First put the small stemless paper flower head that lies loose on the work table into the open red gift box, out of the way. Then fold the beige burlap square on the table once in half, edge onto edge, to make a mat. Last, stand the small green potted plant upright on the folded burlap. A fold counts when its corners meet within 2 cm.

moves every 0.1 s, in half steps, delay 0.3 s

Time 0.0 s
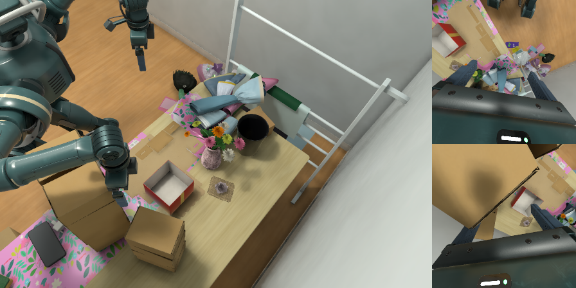C559 R455715339500600500491500600110e384674321 L457707451501600500492500600110e419664516

hold
R500496500 L500498500
R500490500e500490500 L500490500e500490500
R500478500e500478500 L500478500e500476500
R500468500e500466500 L500466500e500464500
R500458500e500458500 L500458500e500460500
R500450500e501454502 L500448500e499456498
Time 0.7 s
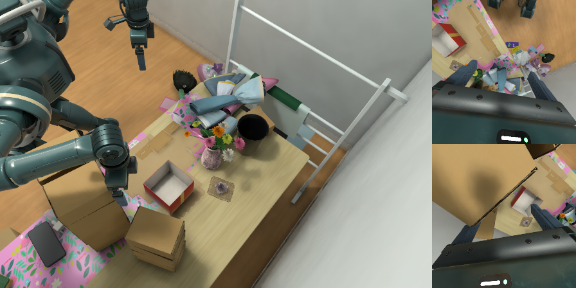C559 R455713339500600500491500600110e384673321 L457705451501600500492500600110e419663516

R500446500e499452503 L500448500e499456498
R500454500e501456502 L500454500e499456498
R500458500e500458500 L500458500e500458500
R500460500e500458500 L500458500e500458500
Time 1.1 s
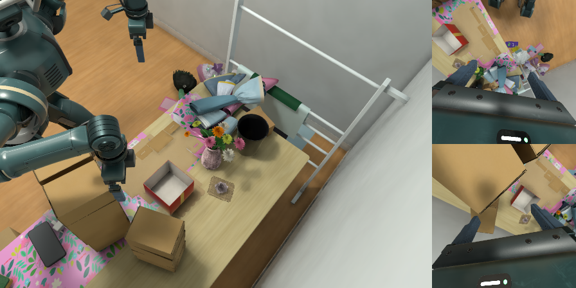C559 R455703339500600500491500600110e384665321 L457696451501600500492500600110e419655516

R500460500e500458500 L500460500e501458502
R500458500e500458500 L500460500e500458500
R500458500e500458500 L500458500e500458500
R500458500e500460500 L500458500e500458500
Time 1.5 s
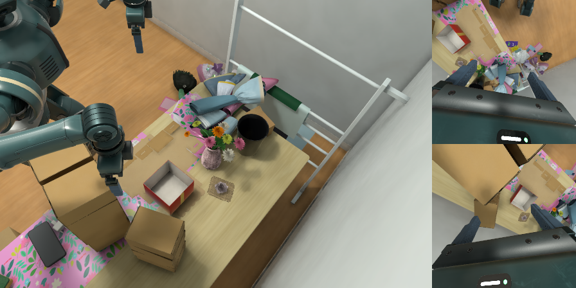C559 R455695339500600500491500600110e384655321 L457687451501600500492500600110e419646515

R500458500e500458500 L500458500e500458500
R500458500e500458500 L500458500e500458500
R500458500e500458500 L500458500e500458500
R500458500e500460500 L500460500e500458500
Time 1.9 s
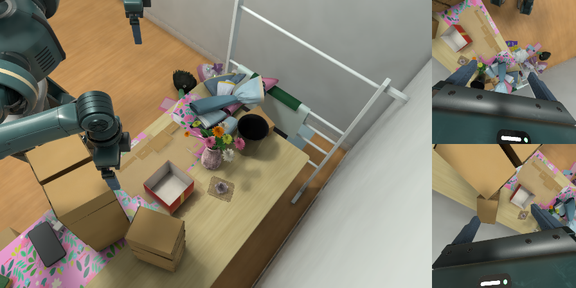C559 R455685339500600500491500600110e384646321 L457677451501600500492500600110e419637515

R500460500e500460500 L500460500e500458500
R500460500e500460500 L500460500e500460500
R500462500e500460500 L500460500e500460500
R500462500e500460500 L500462500e501460502
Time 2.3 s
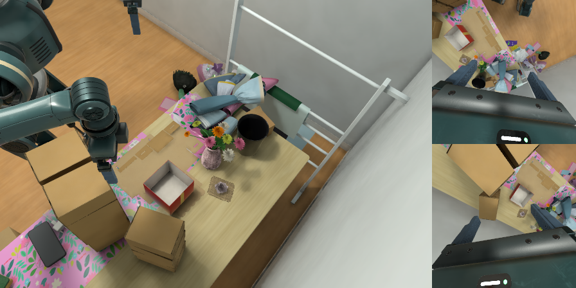C559 R455676339500600500491500600110e384638321 L457669451501600500492500600110e419628515

R500462500e499460498 L500462500e501460502
R500464500e499462498 L500466500e501460502
R500474500e500468496 L500474500e502464503
R500486500e501480497 L500484500
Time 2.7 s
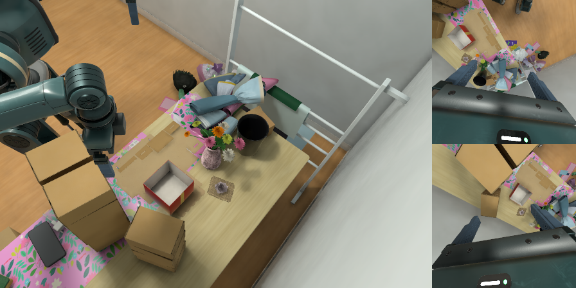C559 R455668339500600500491500600110e384629321 L457660451501600500492500600110e419619515

hold
hold
hold
hold
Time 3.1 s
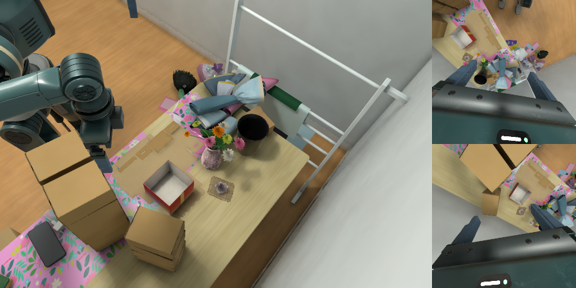C559 R455663339500600500491500600110e384622320 L457655451501600500492500600110e419612516

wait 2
R503500498499502498500
R508500497500504496500
R512500497500508493500
R518500495501512490500 L500500500
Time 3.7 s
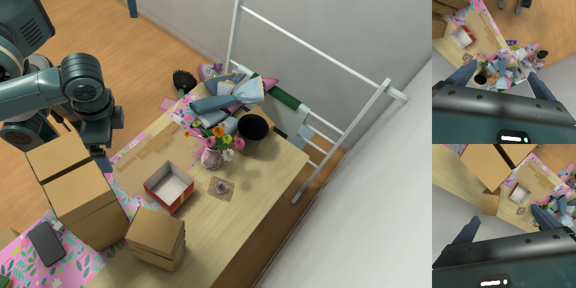C559 R455663339500600500491500600110e384622321 L457655451501600500492500600110e419612516

R525500491501516487500e497496502
R533500488501518483500e495494503
R536498486501522480500e494496502
R541498483502524477500e496498500
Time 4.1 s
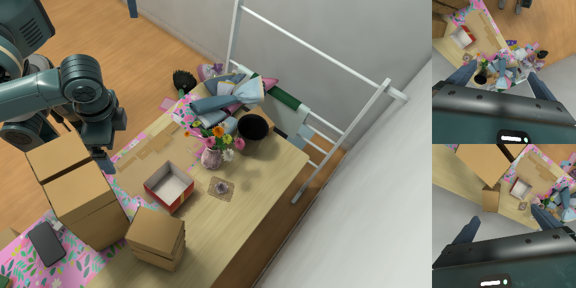C559 R458663338506600500498500600110e384623320 L457655451501600500492500600110e419612516

R546496480503528475500e496496500
R551492476503530472500e494496502
R555486471504532469500e491496501
R558482468506532465500e493498500
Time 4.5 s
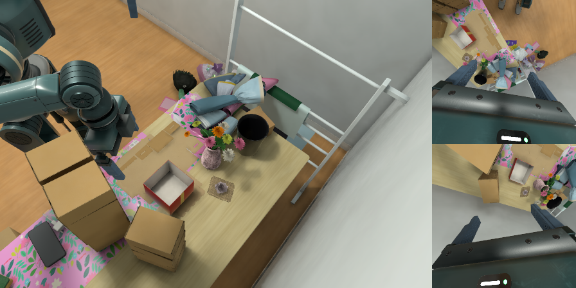C559 R467663334520598499515498599110e383622321 L457655451501600500492500600110e419613516

R561476465507534460500e490496499
R560472461509534459500e488496500
R558464458511534455500e488496500
R559456455513534454500e488496500
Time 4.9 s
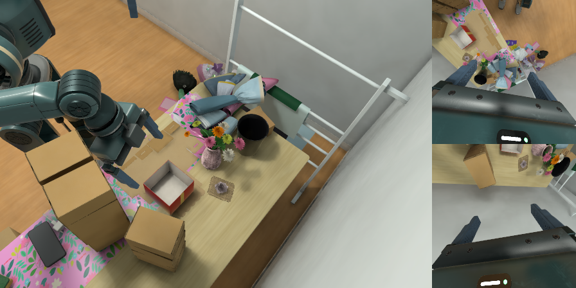C559 R478660328542591495536488593110e382621321 L457655451501600500492500600110e419612516

R556448454515532450500e488496500
R551442453517528449500e487496501
R543434453520524446500e485496503
R539424453521522444500e485494503
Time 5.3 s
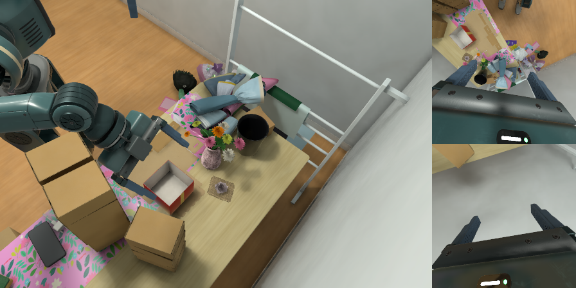C559 R491652319567573488551466579110e380620321 L457655451501600500492500600110e419612516

R531420456522518443500e487494501
R522416460524510442500e484494501
R510414465524504442500
R500410471525498443500
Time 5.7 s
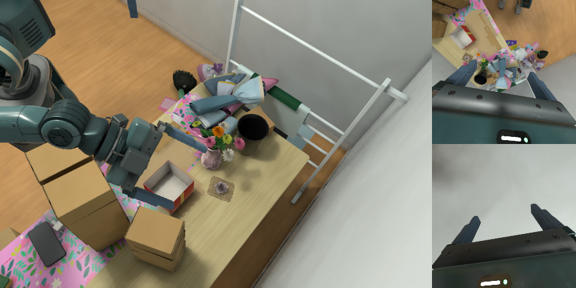C559 R499640310586548483546440565110e377619322 L457655451501600500492500600110e419613516

R490410480528492444500e483494504
R481414481531486444500e485486510
R469416482536480446500e486494504
R460424478546472449500e488508493
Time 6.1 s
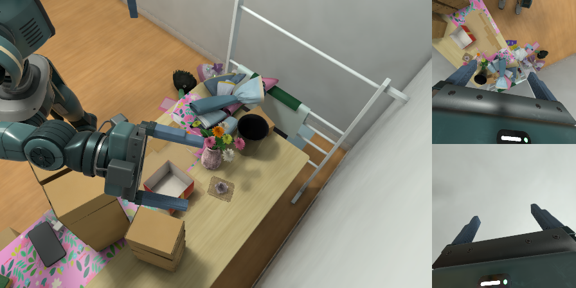C559 R502619302599507486513413548110e374619321 L457655451501600500492500600110e419612516

R451434472552466452500e491514489
R447448470553460456500e494522487
R443456470553456461500e497524488
R438464474550452467500e497522488
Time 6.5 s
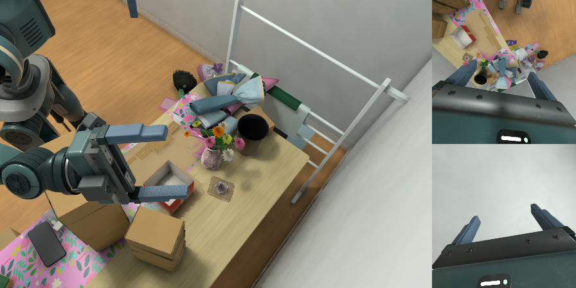C559 R495603298596472499472406519110e370618322 L457655451501600500492500600110e419612516

R433472477546448472500e497522488
R429480482543444475500e500520488
R428488487538440478500e501522487
R428496492532438484500e501524487
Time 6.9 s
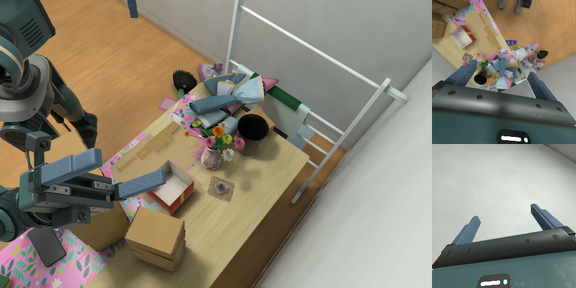C559 R482594292583445512450418472110e369622319 L457655451501600500492500600110e419613516

R426504496526436488500e501524490
R423510499522434493500e502522492
R426518507516434499500
R431528518506434506500
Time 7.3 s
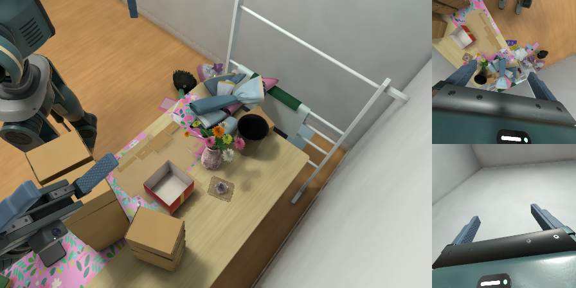C559 R467592289565430528462437432110e369627317 L457655451501600500492500600110e419612516

R438540537492434517500
R460552559476446525500e501508497
R488554570464466528500e497502499
R507552567458484523500e498496501
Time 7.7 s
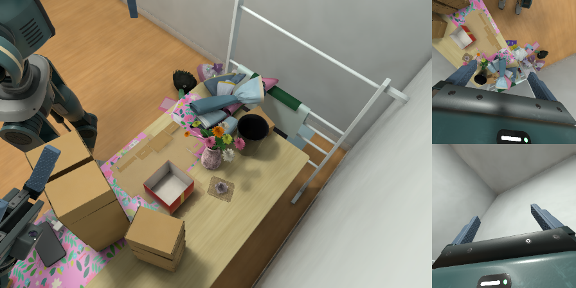C559 R453596291550426546494444417110e369631315 L457655451501600500492500600110e419613516

R515548560455494519500e499488503
R514550551456496517500e498490504
R511548543458498513500e499490503
R507546533460498512500e499492503
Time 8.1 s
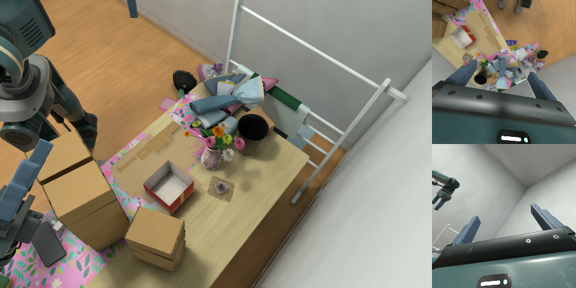C559 R449608305546453575529428437110e369632315 L457655451501600500492500600110e419612516

R506544527463498512500e500490504
R504542521466498510500e500490504
R502540518468498509500e498492504
R500538512472498508500e498494504
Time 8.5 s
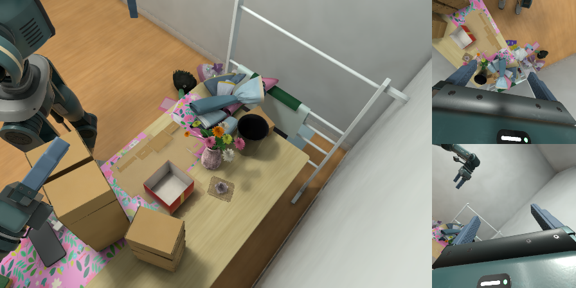C559 R451618314547482586538416462110e368630316 L457655451501600500492500600110e419612516

R498532508477498508500e499494503
R499528506478498507500e499494503
R499522506482498505500e499494503
R499520503483498504500e499496503
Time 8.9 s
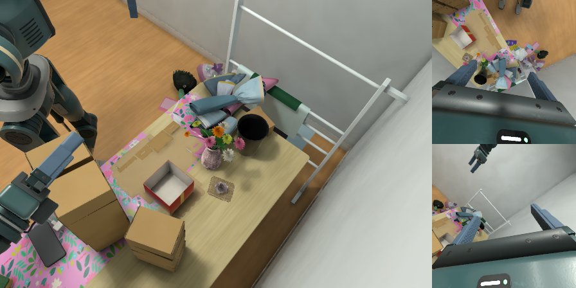C559 R451626317547504588544412481110e368628316 L457655451501600500492500600110e419613516

R498516501488500503500e498498501
R498510501492500503500e498498501
R498506501496500500500e498498501
R500502500
